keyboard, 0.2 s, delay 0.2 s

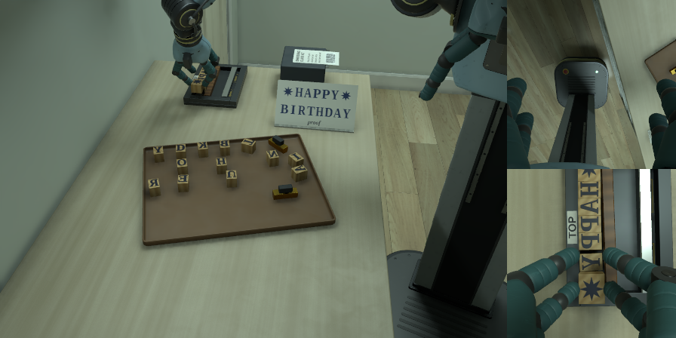R -130 569 1099, 6 90 42, 99 0 -14, 19, tips 19 -18 131, 19 18 131, -19 19 131, -19 -19 131. L 285 303 534, 0 100 0, -88 0 47, 112, tips 19 66 131, 19 -66 131, -19 -66 131, -19 66 131. Base. Camera 629, 0 61 79, 100 -1 0

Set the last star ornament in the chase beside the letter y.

R> f6
